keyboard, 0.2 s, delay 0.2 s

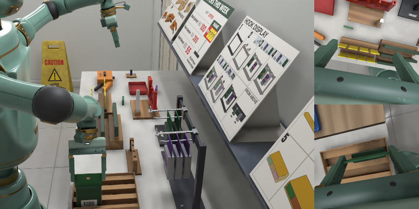R -185 726 973, 6 90 -42, -99 0 -14, 83. L -163 493 1684, 25 97 3, 14 0 -99, 110. Base. Camera 856, 2 43 90, 100 -4 0

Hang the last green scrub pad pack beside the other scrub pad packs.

R> d1 r13 w1 x4
